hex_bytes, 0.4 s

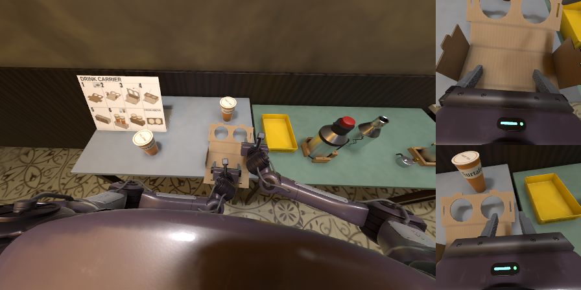R 165 601 409, 10 53 84, 99 -1 -11, 45. L 44 693 323, 9 62 78, 99 0 -11, 110. Base. Camera 709, 0 84 54, 100 0 0

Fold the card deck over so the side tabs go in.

84493982896980271A9748007FC7FF800800800000800800800
